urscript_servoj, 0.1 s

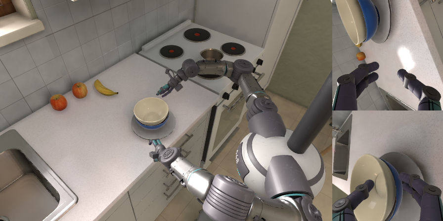R joints 99 89 88 102 -83 -48 142, 386 -374 117, 73 25 -64, -37 -65 -67, 32, tips 0 -23 96, 8 19 96, -8 23 97. L joints 129 9 45 99 62 4 -127, 396 -83 122, 45 -66 -60, -5 66 -75, 23, tips 0 18 96, 8 -16 96, -8 -16 96. Torso joints 328. Camera 324 386 812, 3 -69 -72, -100 -4 -1
servoj([1.7216, 1.5543, 1.5419, 1.7722, -1.4412, -0.8330, 2.4740]) # right
rq_move(156) # right
set_thumb([0.000, -0.023, 0.096]) # right
set_index([0.008, 0.019, 0.096]) # right
set_middle([-0.008, 0.023, 0.097]) # right
servoj([2.2468, 0.1552, 0.7887, 1.7339, 1.0823, 0.0740, -2.2150]) # left
rq_move(185) # left
set_thumb([0.000, 0.018, 0.096]) # left
set_index([0.008, -0.016, 0.096]) # left
set_middle([-0.008, -0.016, 0.096]) # left
set_torso([0.328])

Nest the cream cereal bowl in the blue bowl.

servoj([1.7799, 1.5783, 1.5882, 1.6708, -1.3406, -0.9568, 2.3398]) # right
rq_move(116) # right
set_thumb([0.000, -0.029, 0.096]) # right
set_index([0.008, 0.027, 0.097]) # right
set_middle([-0.008, 0.029, 0.096]) # right
rq_move(184) # left
